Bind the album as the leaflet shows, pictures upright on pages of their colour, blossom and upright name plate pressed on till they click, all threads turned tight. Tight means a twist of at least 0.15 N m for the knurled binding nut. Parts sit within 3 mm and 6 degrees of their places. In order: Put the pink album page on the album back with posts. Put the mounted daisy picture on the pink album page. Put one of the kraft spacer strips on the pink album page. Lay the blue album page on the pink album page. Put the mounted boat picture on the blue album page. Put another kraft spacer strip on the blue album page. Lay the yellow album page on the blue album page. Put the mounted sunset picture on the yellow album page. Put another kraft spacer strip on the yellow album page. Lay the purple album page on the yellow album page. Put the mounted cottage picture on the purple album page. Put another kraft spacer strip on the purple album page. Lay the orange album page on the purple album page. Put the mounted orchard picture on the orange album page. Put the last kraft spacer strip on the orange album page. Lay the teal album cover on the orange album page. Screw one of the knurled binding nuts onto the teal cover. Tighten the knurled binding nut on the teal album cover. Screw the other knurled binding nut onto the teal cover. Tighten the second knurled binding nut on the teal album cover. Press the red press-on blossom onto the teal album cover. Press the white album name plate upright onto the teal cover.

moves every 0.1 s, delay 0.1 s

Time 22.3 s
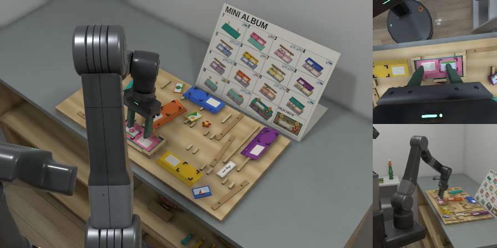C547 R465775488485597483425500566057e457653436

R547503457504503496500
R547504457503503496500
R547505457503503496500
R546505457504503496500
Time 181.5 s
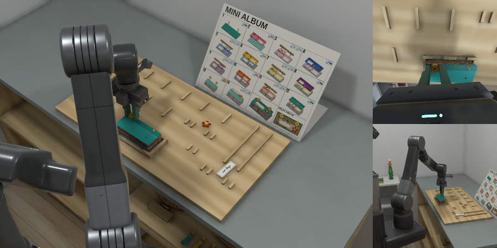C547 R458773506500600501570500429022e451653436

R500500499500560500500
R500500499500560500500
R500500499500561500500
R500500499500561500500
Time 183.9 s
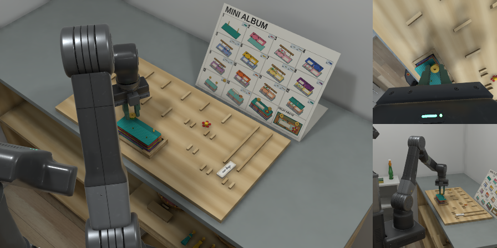C547 R458774506499600500593500536022e451653436

R500500499500500500500
hold
R500499499500496500500
R501499499500476500500
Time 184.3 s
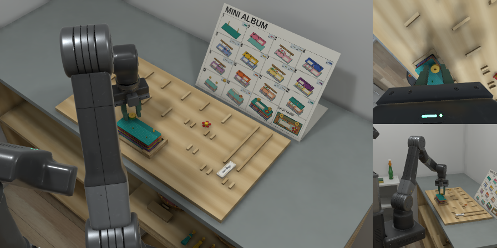C547 R458774505499600500594500535031e451654437

R501499499500455500500
R500499499500445500500
R500499499500443500500
R500499499500442500500
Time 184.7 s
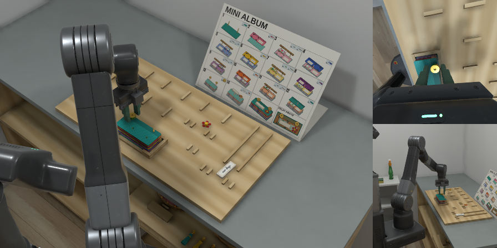C547 R458774505499600500561500579031e451654437

R501499499500443500500
R501499499500443500500
R500499499500443500500
R500499499500443500500
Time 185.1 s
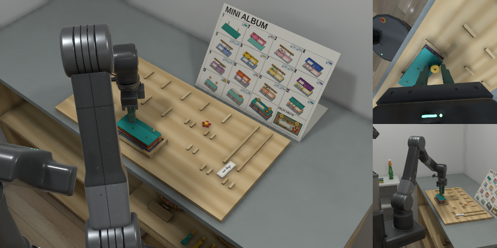C547 R458774506500600500481500598031e451654437

R500499499500443500500
R500499499500443500500
R500499499500442500500
R501499499500442500500
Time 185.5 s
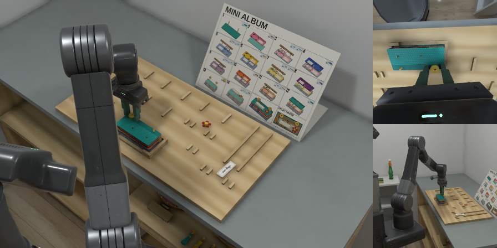C547 R458774506500600500414500551031e451654437

R501499499500443500500
R500499499500443500500
R500500499500443500500
R500500499500443500500
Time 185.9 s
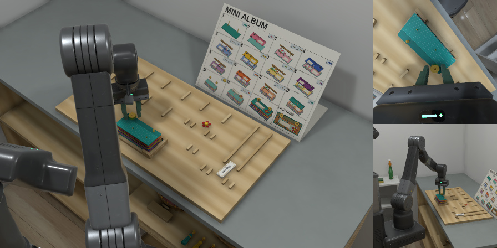C547 R458774506500600500405500469031e451654437

R500499499500443500500
R500499499500443500500
R500499498501443500500
R501499498501443500500
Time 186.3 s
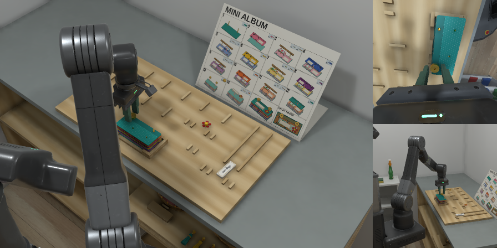C547 R458774506500600500461500408031e451654437

R501499499500443500500
R500499499500443500500
R500499499500446500483
R500499499501466500500
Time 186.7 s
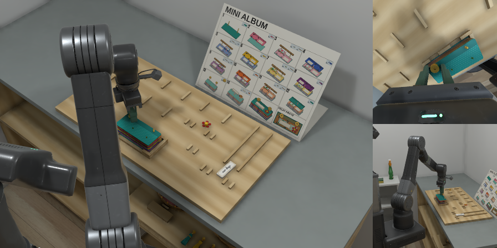C547 R458774505500600500552500414031e451653436

R500499499500488500500
R500499499500498500500
hold
hold
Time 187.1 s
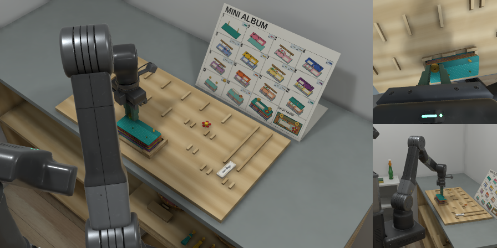C547 R457774506500600501568501427022e451653436

R501499499500524500490
R501499499500548500500
R500500499500557500500
R500500499500557500500
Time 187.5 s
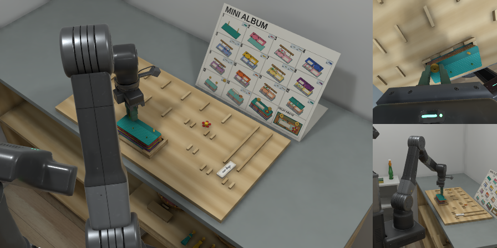C547 R458774506500600501529501404022e451653436

R500500499500557500500
R500500498500557500500
R500500498500557500500
R500500498500557500500
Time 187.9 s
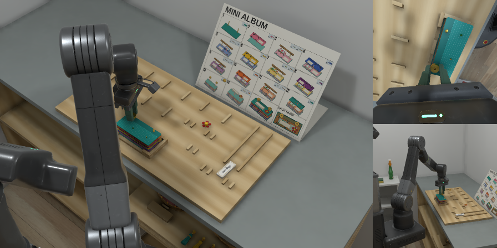C547 R458774506500600500457500410022e451653436

R501500499500557500500
R501500499500557500500
R501500499500557500500
R500500499500558500500
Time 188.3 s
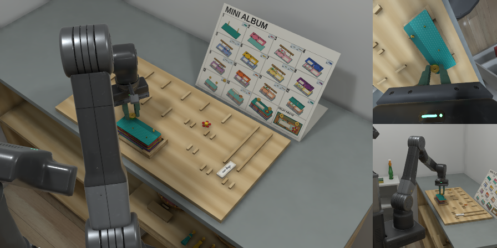C547 R458774506501600500404500472022e451654437

R500500499500558500500
R500500499500557500500
R500500499500557500500
R500500499500558500500
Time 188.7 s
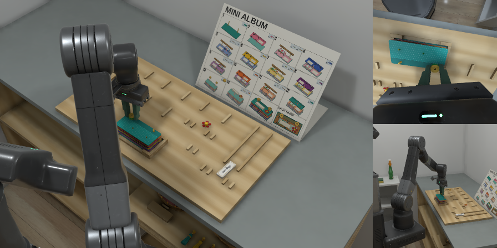C547 R458774506500600499421501561022e451654437

R500500499500558500500
R500500499501556500500
R500500499501542500500
R500500499500528500500
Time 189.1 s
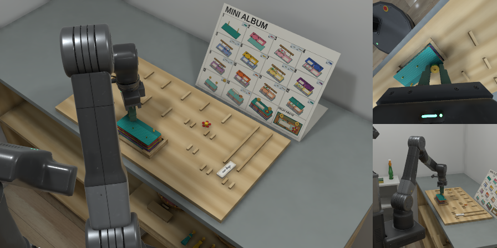C547 R458774506500600500490500600022e451654437

R501500498500521500500
R501500498500520500500
R501500498500520500500
R500500498500520500500
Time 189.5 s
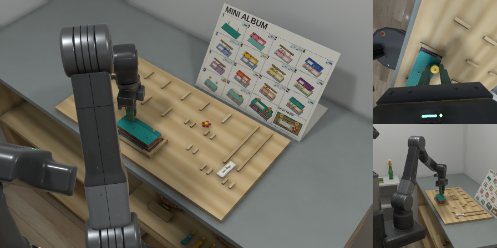C547 R458774506500600500521500598022e451654437

R500500498500519500500
R500500498500519500500
R500500498500519501500
R500500498500519501500
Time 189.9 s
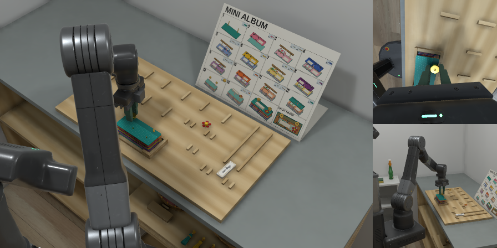C547 R458774506500600500545500589022e451654437

R500499499500495500500
hold
hold
R501499499
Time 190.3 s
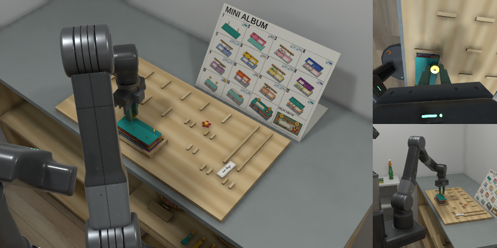C547 R457774506499600500547500588022e451654437

hold
R501499499500500500510
hold
hold
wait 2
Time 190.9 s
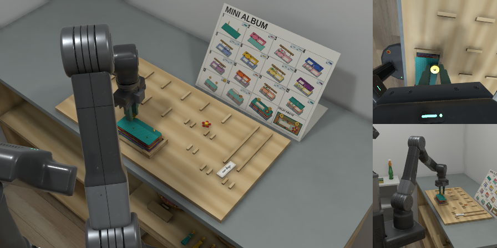C547 R458774506499600500547500588031e451654437

hold
R500499499500493500500
R500499499501474499500
R501500499501456499500
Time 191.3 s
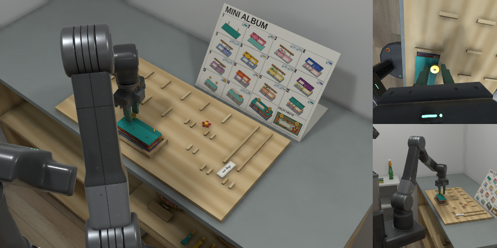C547 R458774506500600500532500595031e451654437

R501500498500448500500
R501499499500447500500
R500499499500447500500
R500499499500447500500
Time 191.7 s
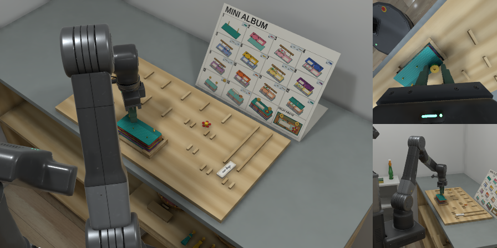C547 R458774506500600500456500590031e451654437

R500499499500448500500
R500499499500454500483
R500499499500473500500
hold
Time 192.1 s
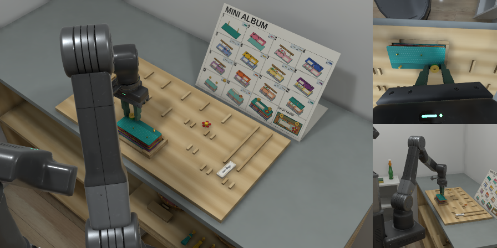C547 R458774506500600500413500550031e451654437

hold
hold
hold
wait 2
R500499499500524500490
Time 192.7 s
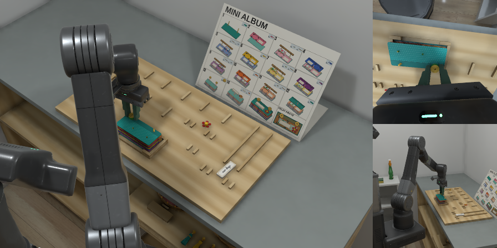C547 R458774506500600500412500547022e451654437

R500499499500548500500
R500500499500558500500
R500500499501559500500
R500500498501560500500
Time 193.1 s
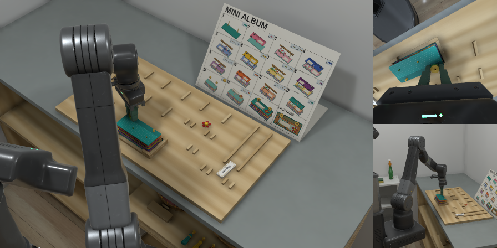C547 R458774506500600500460500591022e451654437

R500500498500556500510
R501500498500535500509
R501500499500513500500
R501499498500503500500
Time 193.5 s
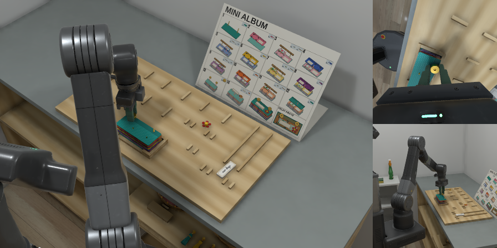C547 R458774506500600500522500598022e451654437

hold
R500499499
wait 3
R501494499
R500486501500498500500
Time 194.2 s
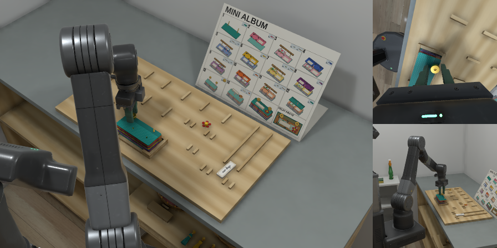C547 R458774505500600500523500597031e451653436

R499472506500491500500
R496462512501482500500
R494465520500469500500
R492476528500459500500
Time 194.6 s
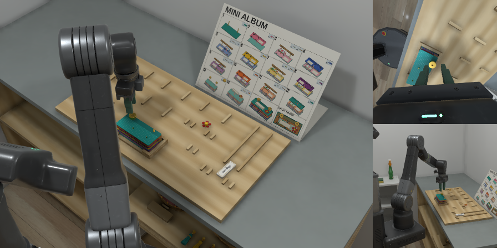C547 R457764508500600501510499600031e451651433

R491493533500453500500
R490505534500451500500
R490513534500451500500
R490515534500451500500
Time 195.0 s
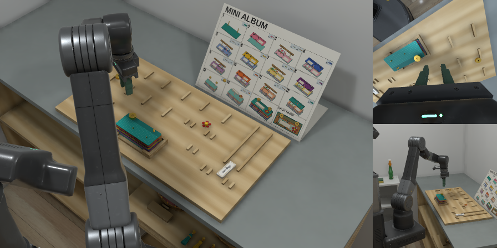C547 R453759522500600500446500584031e449656440

R490516533500451500500
R490516533501451500500
R490516533501451500500
R490515534500451500500
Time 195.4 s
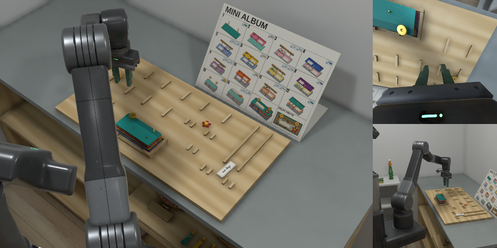C547 R448767539500600500402500518031e446669457

R490515534500450500500
R490516533501450500500
R490516533501451500500
R491515531501454500500
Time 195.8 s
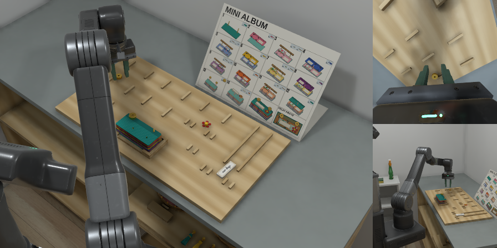C547 R444773552500600500411500455031e443679466

R493514526500461501500
R495511520500470501500
R497507511501482500500
R499503504501493500500
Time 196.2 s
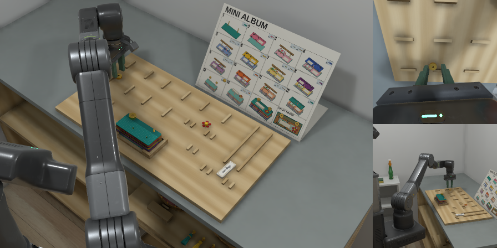C547 R441780564499600499450499413031e441693475

R500500500501498500500
hold
hold
R501503499500501500500
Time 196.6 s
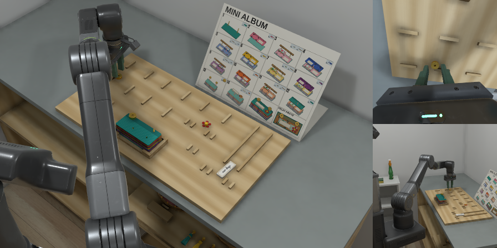C547 R441781565500600500456500410031e441695476

R501506499
R501508498500501500500
R500507498
R500506499
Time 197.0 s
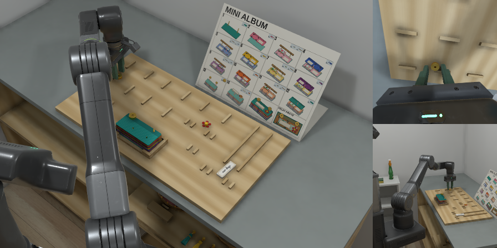C547 R441784565500600500455500411031e441696477

R500504499500501500500
hold
R501500499
R501499499500500500486
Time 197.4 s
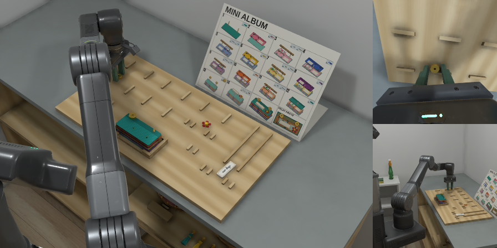C547 R441785565500600500454500411031e441697477

hold
hold
hold
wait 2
R500494499500500500495
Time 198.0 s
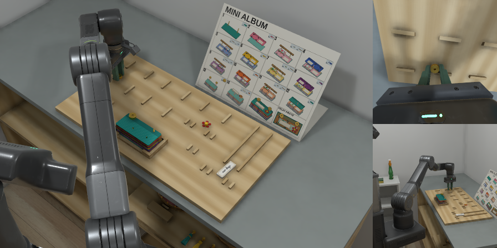C547 R441785565500600500454500411022e441697477

R501487498
R502472496500498500500
R505461490500494500500
R511463477500484500500
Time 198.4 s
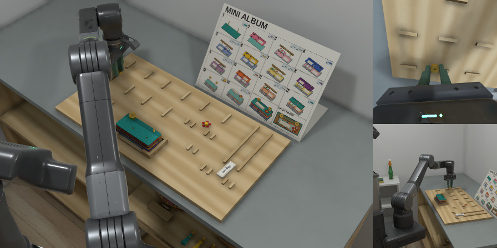C547 R441775564500600500458500409022e441691474

R518474463500475500500
R523486451500467500500
R525495445500462500500
R527499442500460500500
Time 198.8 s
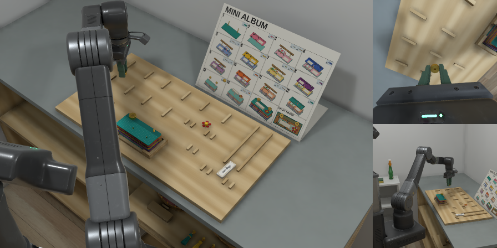C547 R450768545500600500503500400022e447672460

R528500442499460500500
R527500442499460500500
R527501442500460499500
R527500442500460499500
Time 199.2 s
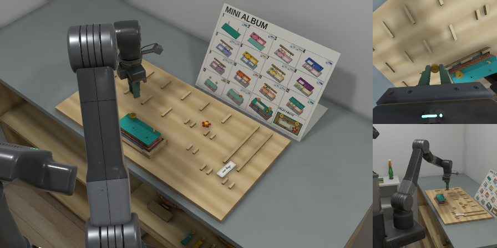C547 R462769520500600500558500419022e452658444

R527500443500460500500
R526501446499462500500
R523501450499465499500
R517500463500474499500
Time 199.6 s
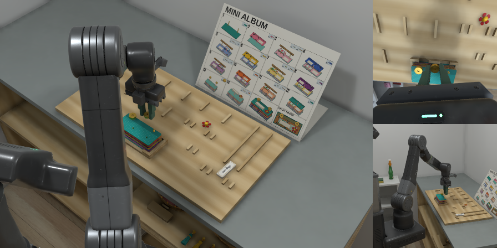C547 R472770497500600500593500462022e457649429

R511500477500484500500
R505500489499492500500
hold
R500500499500500500500
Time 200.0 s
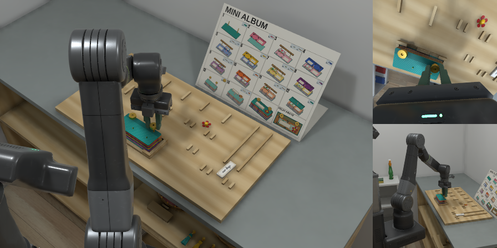C547 R475770491501600500597499477022e458648425

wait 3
R500500500
R500502500
R500503499
R500503499
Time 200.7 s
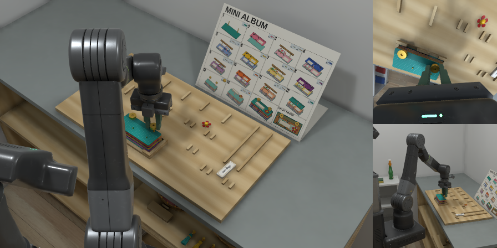C547 R475770491500600500597500477022e458648426

R500503499
R500504499
R500504499
R500503499
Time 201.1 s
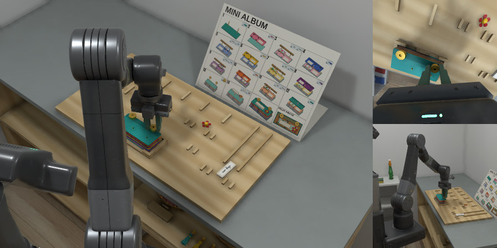C547 R475772491500600500597500476022e458648427

R500502499
hold
hold
R500500499
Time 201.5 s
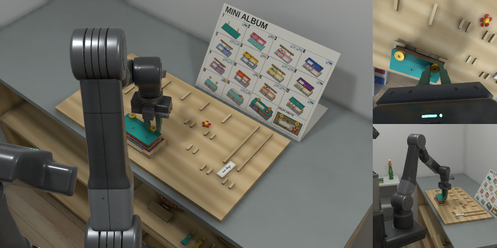C547 R475773491500600500597500476022e458649428

hold
hold
R500500499500524500500
R500500499500549500500
R500500499500560500500
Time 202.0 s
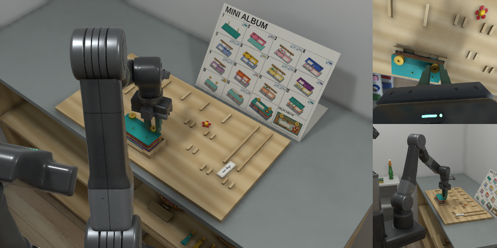C547 R475773491500600500583500445022e458649428

R500500499500560500500
R500500499500560500500
R500500499500560500500
R500500499500561500500
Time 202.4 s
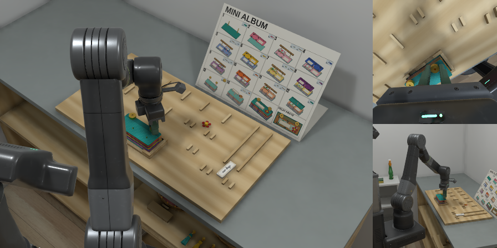C547 R475773491500600500520500402022e458649428

R500500499500561500500
R500500499500560501500
R500500499500560501500
R500500499500560500500
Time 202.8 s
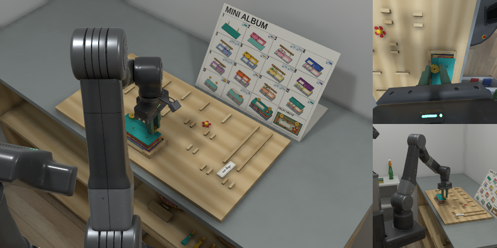C547 R475773491499600500428499431022e459649428

R500500499500560500500
R500500499500561500500
R500500499500561501500
R500500499500560501500
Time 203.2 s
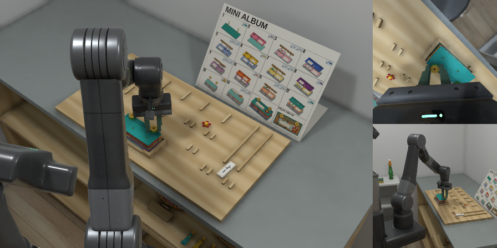C547 R475773491499600501401499513022e459649428

R500500499500560501500
R501500499500560500500
R501500499500561500500
R500500499500561500500
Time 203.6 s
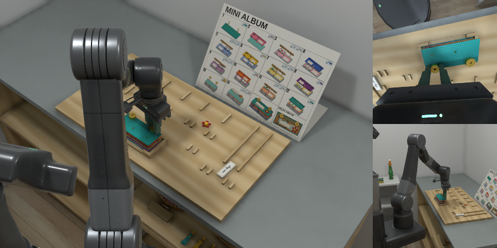C547 R475773491500600501448499585022e459649428

R500500499500560500500
R500500499500560501500
R500500499500560501500
R500500499500560500500
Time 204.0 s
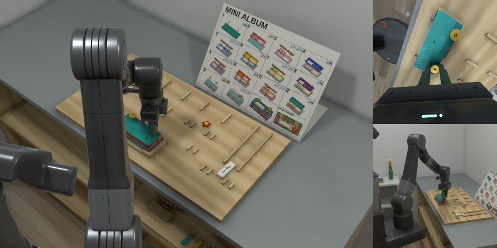C547 R475774491500600501523499597022e458649428

R500500499500560500500
R500500499500561500500
R500500499500557500510
R500500499500536500509
